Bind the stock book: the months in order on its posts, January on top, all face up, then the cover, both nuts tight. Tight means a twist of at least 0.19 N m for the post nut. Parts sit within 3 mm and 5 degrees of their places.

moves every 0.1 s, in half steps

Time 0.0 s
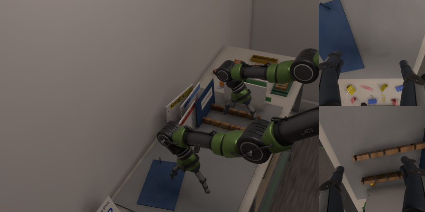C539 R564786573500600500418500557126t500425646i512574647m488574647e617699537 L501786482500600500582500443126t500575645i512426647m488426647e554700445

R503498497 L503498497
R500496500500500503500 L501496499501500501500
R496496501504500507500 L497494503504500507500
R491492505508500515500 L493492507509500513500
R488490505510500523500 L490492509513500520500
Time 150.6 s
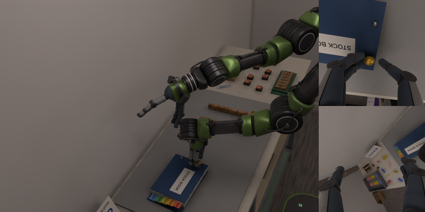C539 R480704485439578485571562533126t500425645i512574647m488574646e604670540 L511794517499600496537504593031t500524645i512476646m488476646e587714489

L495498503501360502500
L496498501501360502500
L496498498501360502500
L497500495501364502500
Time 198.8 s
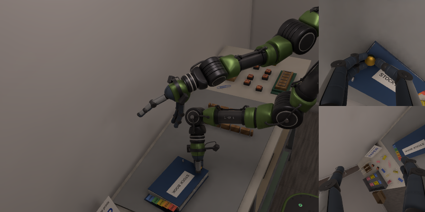C539 R480704485439578485571562533126t500425645i512574647m488574646e604670540 L511796509500600503492503400014t500514643i512482646m488484645e590715496

L502498499500530500500t500484493i500516494m500514495
L502498499500538500500
L500498500501542502500
L501498502501542502500i500517494
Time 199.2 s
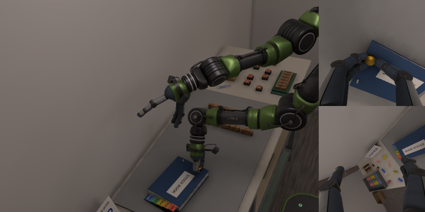C539 R480704485439578485571562533126t500425645i512574647m488574646e604670540 L511796509501600504471504405013t500514643i512482646m488486645e593716495

L501498502498536501500m500512496
L503498500498526501500
L504498499498520501500i500519493
L503498498500516500500
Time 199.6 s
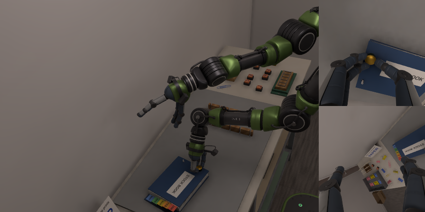C539 R480704485439578485571562533126t500425645i512574647m488574646e604670540 L511796509501600503456504410012t500514643i512481646m488489644e596717494

L503498498500516500500
L502498499500516500500t500484493i500520493m500507497
L503498500498526501500
L503498500498534501500
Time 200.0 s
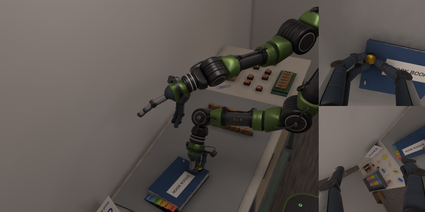C539 R480704485439578485571562533126t500425645i512574647m488574646e604670540 L510796509502600503446504416011t500513643i512481646m488491644e597718493

L503498500498542501500t500484493i500522492m500506498
L503498500500542503500
L503500500501536502500i500523491m500503499
L503500500500528500500
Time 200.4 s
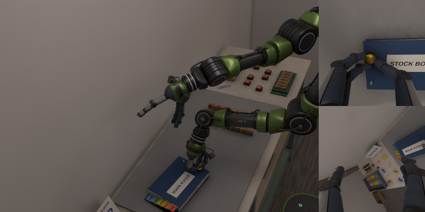C539 R480704485439578485571562533126t500425645i512574647m488574646e604670540 L510796509502600503428504430010t500513643i512480647m488492643e601719492

L502500499498520501500t500484493i500525490
L502500499498518501500
L503500500500516503500
L503498500500498500500i500524491m500502500
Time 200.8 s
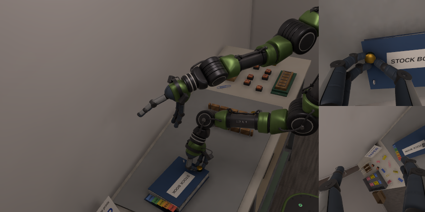C539 R480704485439578485571562533126t500425645i512574647m488574646e604669540 L510796510502600502422503437010t500513643i512479647m488493643e602720491

hold
Li500526489m500501500
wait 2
Lt500488495i500521492m500500499
Lt500496499i500507498m500501500
Lt500501500i500499500m500499500
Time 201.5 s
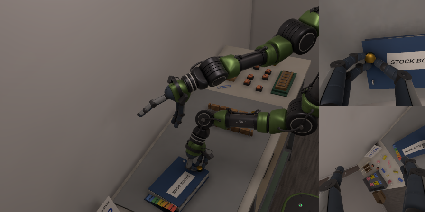C539 R480704485439578485571562533126t500425645i512574647m488574646e604670540 L510796509503600502425504434011t500513643i512478647m488493644e601719491

Lt500502500i500498500m500498501
Lt500503500i500497500m500496500
Lt500504500i500496500m500495500
Lt500512501i500492499m500482501
Lt500511501i500495499m500477502
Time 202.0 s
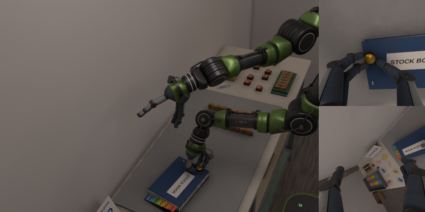C539 R480704485439578485571562533126t500425645i512574647m488574646e604670540 L510796509503600502425504434027t500521644i512472647m488483645e602719491

Lt500509501i500498499m500477502
Lt500507502i500501500m500491502
Lt500506502m500500501
hold
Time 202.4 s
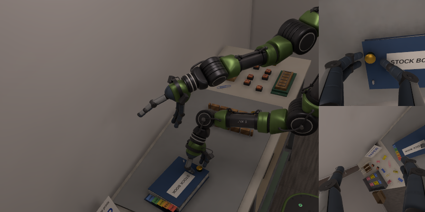C539 R480704485439578485571562533126t500425645i512574647m488574646e604670540 L510796509503600502425503434041t500528645i512472647m488469647e602719491

L503498500t500504501
L503496500t500504501m500502500
L506490501502500499500
L515480507502504499500
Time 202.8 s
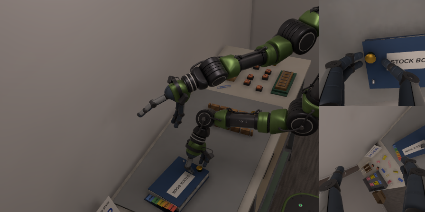C539 R480704485439578485571562533126t500425645i512574647m488574646e604669540 L510795509503600503425504434043t500532646i512472647m488472647e602720491

L525470521502510499500t500499500
L546464553498522501500t500497499
L563460588496532505500
L585464611493540505500
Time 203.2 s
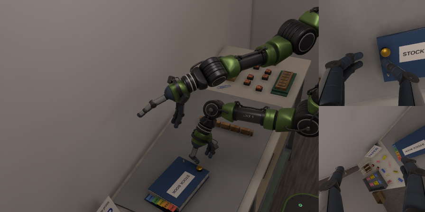C539 R480704485439578485571562533126t500425645i512574647m488574646e604670540 L518789520502600501416502445041t500530645i512472647m488472647e608721491

L595468622493544505500t500499500
L599478621496544501500
L598488617496542498500
L601494617498542494500
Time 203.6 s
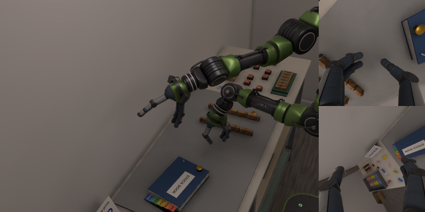C539 R480704485439578485571562533126t500425645i512574647m488574646e604669540 L535786540501600497405500469040t500529645i512472647m488472647e617723491

L603496620498544494500
L607496625501546494500
L606494628501546494500
L606494631502546496500
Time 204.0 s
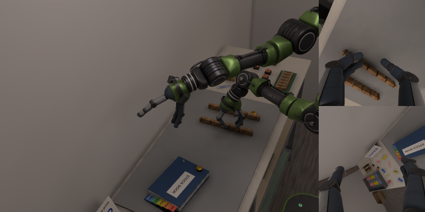C539 R480704485439578485571562533126t500425645i512574647m488574646e604669540 L553785562503600495400502496040t500529645i512472647m488472647e619723494

L603492630502544496500
L600494625503542498500
L596492621505542497500
L598492617505540497500
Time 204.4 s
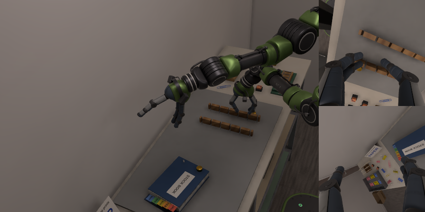C539 R480704485439578485571562533126t500425645i512574647m488574646e603669540 L571784584503600496403504523040t500529645i512472647m488472647e619721501

L598488612506538498500
L582490591504532499500
L561492565504524499500
L534494534
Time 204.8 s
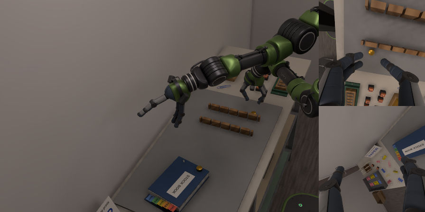C539 R480704485439578485571562533126t500425645i512574647m488574646e603669540 L584783599502600498408503540040t500529645i512472647m488472647e620719509

L516496516
L505498504
hold
hold
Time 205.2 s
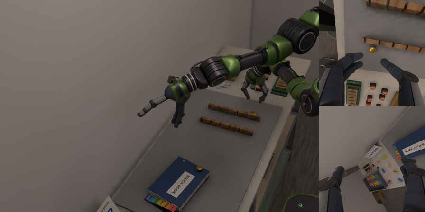C539 R480704485439578485571562533126t500425645i512574647m488574646e603669540 L585782600503600498409503541040t500529645i512472647m488472647e621719510

hold
R504508502e498508501 L503508500e500510503
R504524502e498524501 L503526500e500526503
R504542502e498540501 L503544500e500542503
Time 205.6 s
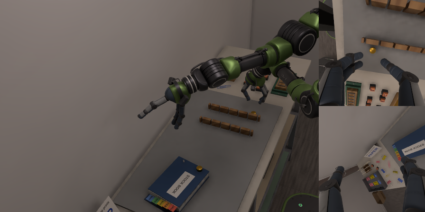C539 R480707485439578485571562533126t500425645i512574647m488574646e603671540 L585785600503600498409503541040t500529645i512472647m488472647e621721510

R503550500e498546501 L501552502e500550503
R503548500e498550501 L501548502e500552503
R503536500e498540501 L501536502e498542501
L503518500
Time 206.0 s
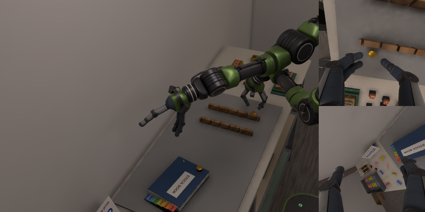C539 R480715485439578485571562533126t500425645i512574647m488574646e603680540 L585793600503600499409503541040t500529645i512472647m488472647e621730510

hold
hold
R506498501
hold
hold
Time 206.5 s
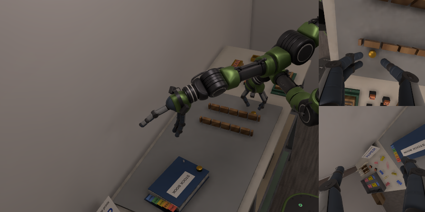C539 R480715485439578485571562533126t500425645i512574647m488574646e603680540 L585794600503600499409503541040t500529645i512472647m488472647e621730510

L501510502t500499500
L502522503t500494499i500505499m500505499
L502536503t500497500i500503500m500503500
L503546505501502502500t500494499i500505499m500505499
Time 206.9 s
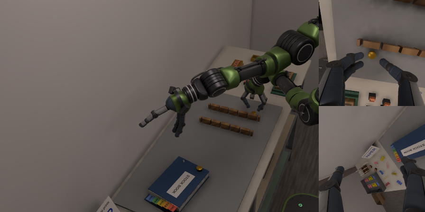C539 R480716485439578485571562533126t500425645i512574647m488574646e603680540 L585797600503600499409503541034t500525645i512474646m488475646e620730511

L504546502t500487496i500510497m500510497
L504540502t500501500i500501500m500500501
L503528500t500504501i500498501m500498501
L503520500
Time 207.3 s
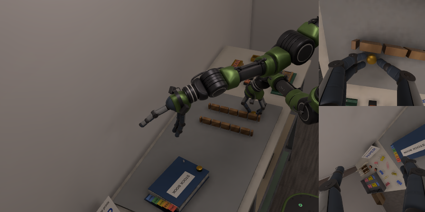C539 R480716485439578485571562533126t500425645i512574647m488574646e603680540 L585804600502600499409503541027t500522644i512478646m488478646e620730512

L503512500
hold
hold
Lt500502501
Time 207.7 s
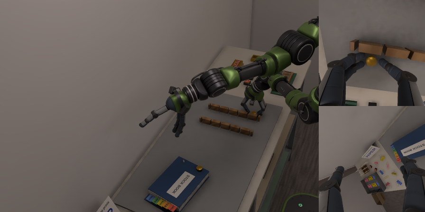C539 R480715485439578485571562533126t500425645i512574647m488574646e603680540 L585805600502600499409502541032t500524645i512476646m488476646e620730512

hold
Lt500498501i500504500m500504500
Lt500496501m500505500
Li500505500
Lt500495500i500505500m500505500
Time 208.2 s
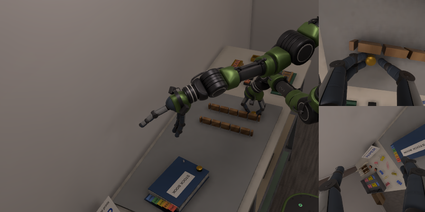C539 R480716485439578485571562533126t500425645i512574647m488574646e603680540 L584805601502600499409502541026t500523646i512480646m488480646e620730512

Lt500494500i500505500m500505500
Lt500498499i500501500m500501500
Lt500492498i500504499m500504499
Lt500486495i500509497m500509497
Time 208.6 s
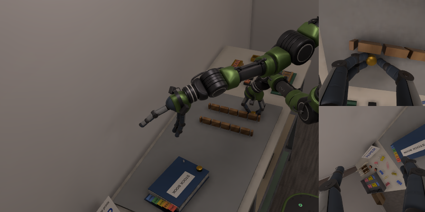C539 R480716485439578485571562533126t500425645i512574647m488574646e603680540 L585805601502600499409502542018t500519645i512483646m488484646e620730512

Lt500480492i500514495m500514495
Li500514495m500514495
Lt500484494i500513495m500513495
Lt500486495m500512496
Li500512496m500511496
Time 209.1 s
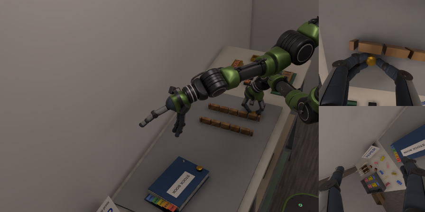C539 R480715485439578485571562533126t500425645i512574647m488574646e603680540 L585806601502600499409502542015t500517644i512484646m488485646e620730512

Lt500487495
L502500499i500511496m500510496
L502494499t500488495
L503484500
R504496502 L501470504505492497500
L500464510510484493500
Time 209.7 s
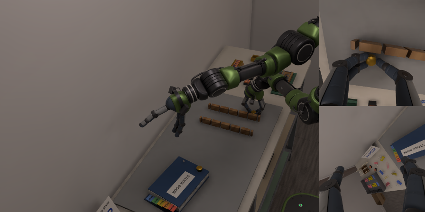C539 R480715485439578485571562533126t500425645i512574647m488574646e603680540 L585803601503600500409503541015t500517644i512484646m488485646e620730512

R502494503 L493470517522466486500
R501490504500502500500 L488478528532450479500
R500488507 L479484532540436474500
R500488507 L472486537543430471500
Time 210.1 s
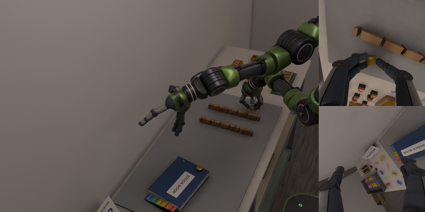C539 R480714486439578485571562533126t500425645i512574647m488574646e603680540 L583799605511598519402508516015t500517644i512484646m488485646e619730510

R500488507500502500500 L466484534543428471500
R499488506 L461482531543430474500
R499488506 L453480527541430475500
R500488507500502500500 L446480521541428475500
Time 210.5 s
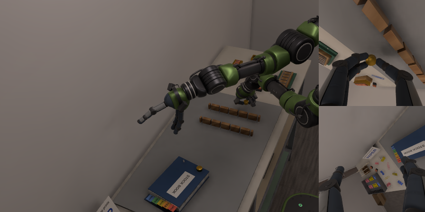C539 R479713487439578486571562532126t500425645i512574647m488574646e603679540 L576796611512586549406526478015t500517644i512484646m488485646e617731509

R500488507 L438478517540424474500
R500486507498502501500 L433478509542422472500
R499486506 L427478501540422474500
R499488506 L422478494540422474500
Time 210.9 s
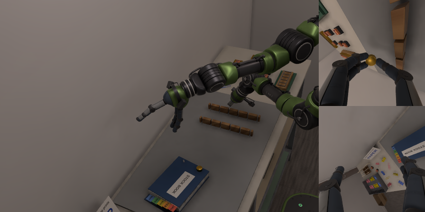C539 R478711488438578486572562531126t500425645i512574647m488574646e602679540 L563792614497570571430549448015t500517644i512484646m488485646e616731507

R499488506 L418480485539422475500
R500490507500502500500 L416482476539422475500
R500488507 L415486467537422473500
R500488507498502501500 L415486460537420473500
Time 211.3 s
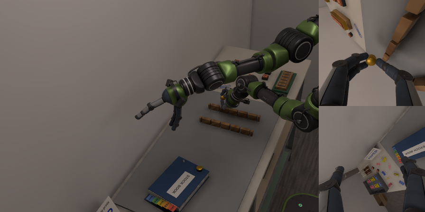C539 R477710489438578486572562531126t500425645i512574647m488574646e602678541 L548789611471555578468571438015t500517644i512484646m488485646e614731505

R500490507 L415488453537420476500
R500490507 L416488447537420476500
R500490507 L415490440535420477500
R500490507 L420490437537420476500
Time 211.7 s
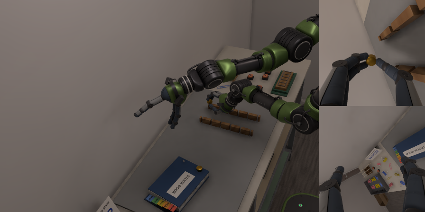C539 R476708489438577486572563530126t500425645i512574647m488574646e602678541 L531787601442545568508586450015t500517644i512484646m488485646e613731503

R500492507500502500500 L425490433535422477500
R500492507 L429490432535424480500
R500490507498502501500 L433490430535424480500
R500490507 L435488426538424480500
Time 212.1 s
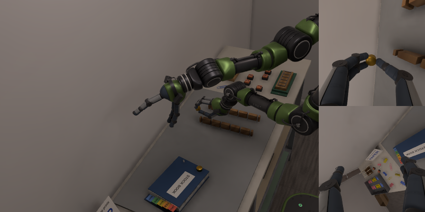C539 R476707490438577487572563529126t500425645i512574647m488574646e601677541 L518785589421542545537591481015t500517644i512484646m488485646e611731502

R500490507 L438488421539422479500
R500492507 L443488420539420479500
R502492506501502502500 L446490421539420479500
R502490506 L451490422540420481500
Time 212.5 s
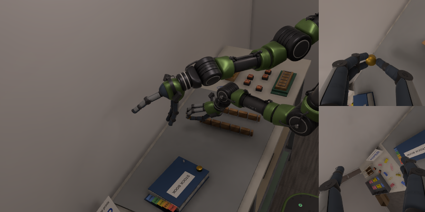C539 R475706491437577487572564529126t500425645i512574647m488574646e601677542 L506784574412545514548585523015t500517644i512484646m488485646e608731502

R502490506 L456490421542422480500
R500490507 L460490423542422480500
R500490507498500501500 L465492424542422480500
R500490507 L471494425542422480500
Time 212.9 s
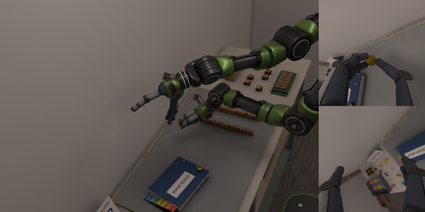C539 R474705492437576487572564528126t500425645i512574647m488574646e600677542 L498783560419557486536568564015t500517644i512484646m488485646e604730501

R501492509498502501500 L476496426542422480500
R501492509 L480498428544422479500
R501492509 L487502431544422479500
R500490507 L492506434544424479500
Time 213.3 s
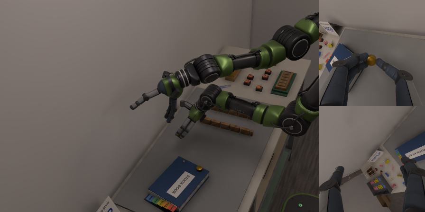C539 R473704493437576487572564527126t500425645i512574647m488574646e600677542 L495783546439573469506544590015t500517644i512484646m488485646e600729500

R500490507 L497508438541426478500
R500490507498502501500 L500510441539428479500
R501492509 L502512444541428478500
R501492509 L505514445541426478500
